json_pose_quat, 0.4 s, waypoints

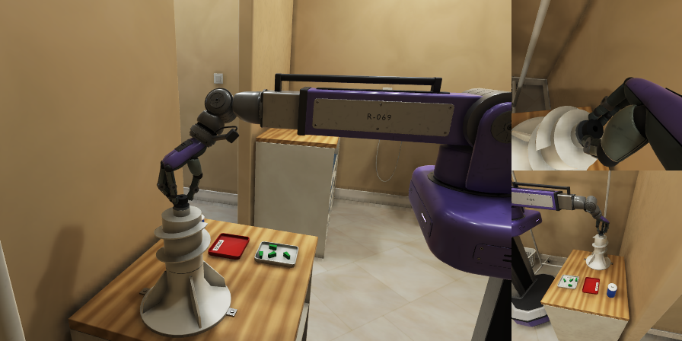R 659 117 299, 0 0 -100, 69 72 0, 22, tips 15 28 122, 21 64 123, 4 66 123, -12 59 119, -28 61 108. Camera 304 723 584, 27 -91 -30, -96 -29 2
{"arm": {"position": [0.659, 0.117, 0.299], "rotation": [0.002, 0.371, 0.929, 0.000], "gripper": 0.022, "thumb": [0.015, 0.028, 0.122], "index": [0.021, 0.064, 0.123], "middle": [0.004, 0.066, 0.123], "ring": [-0.012, 0.059, 0.119], "little": [-0.028, 0.061, 0.108]}}

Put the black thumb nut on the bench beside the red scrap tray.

{"arm": {"position": [0.659, 0.117, 0.301], "rotation": [0.000, 0.372, 0.928, -0.001], "gripper": 0.008, "thumb": [0.017, 0.038, 0.119], "index": [0.021, 0.057, 0.122], "middle": [0.004, 0.063, 0.122]}}
